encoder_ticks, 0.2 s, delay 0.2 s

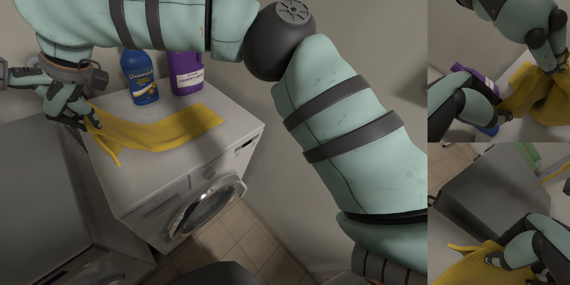R joints 124 25 -85 70 143 -77 -11, 505 119 1028, 15 -22 -97, -13 96 -24, 0, tips 13 30 105, 15 44 106, 5 37 56. L joints 96 72 -71 89 147 -56 -27, 592 149 1030, 11 -28 -96, -34 89 -30, 0, tips 13 -30 105, 14 -44 106, 5 -37 55. Torso joints 176. Base. Head -20 38. Camera 185 -28 1289, 59 -27 -76, -34 -94 7
3455,2336,1079,2845,3672,1170,1922,0,13,30,105,15,44,106,5,37,56,3136,2863,1236,3060,3723,1411,1739,0,13,-30,105,14,-44,106,5,-37,55,176,0,0,2048,1818,2477

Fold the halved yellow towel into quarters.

3521,2352,1148,2789,3714,1082,1945,0,14,47,100,16,27,99,5,38,53,3215,2853,1302,2985,3764,1255,1853,0,14,-45,100,17,-30,100,5,-38,53,176,0,0,2048,1819,2477
